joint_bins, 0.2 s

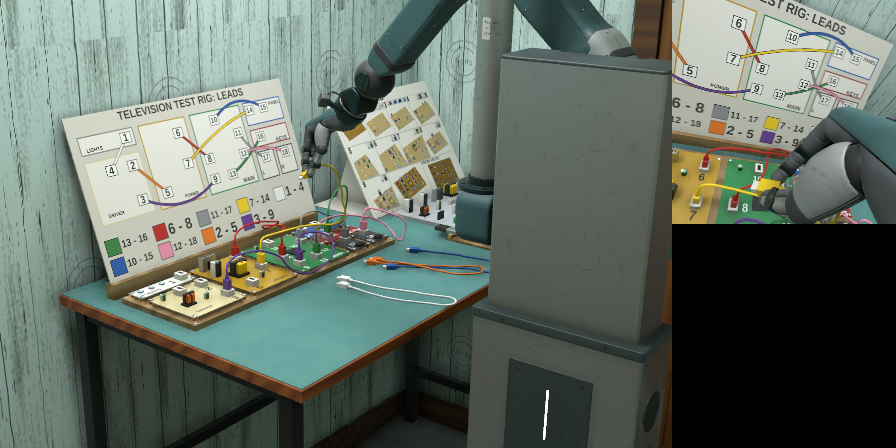R joints -88 36 102 0 29, 57 633 221, -29 15 -95, 43 90 1, 2, tips 16 34 125, 16 57 126, 6 45 62. Torso joints 695. Base. Camera -1331 -525 698, 75 59 -31, 62 -79 0

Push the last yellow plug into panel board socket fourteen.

135 140 84 170 76 0 128 128 128 128 128 128 128 128 128 128 128 128 128
